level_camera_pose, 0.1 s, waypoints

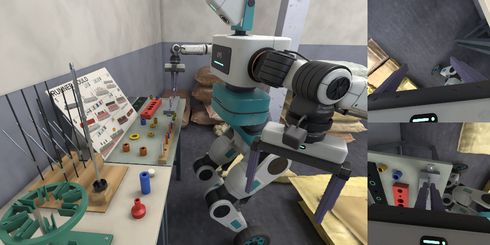R -58 372 1249, -2 96 -26, 100 0 -9, 11. L 216 334 301, 0 100 0, -83 0 55, 128. Base. Camera 450, 0 44 90, 100 -1 0
R485593562498596474600500491011 L554583325500600500417500555128 B500500500

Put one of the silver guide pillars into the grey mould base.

R485593562498597475600500492024 L554583325500600500417499556128
